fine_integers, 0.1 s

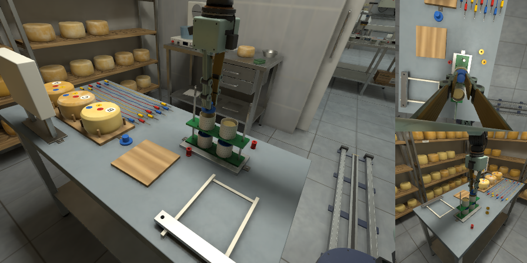R 831 186 211, 0 0 -100, 0 -100 0, 25. Base. Camera 529 717 496, 45 -70 -56, -82 -57 6
83068,18587,21142,-31412,-26,-34,2459,0,0,0

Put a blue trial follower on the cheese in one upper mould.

83069,18589,21039,-31412,-27,-45,2039,0,-14,0
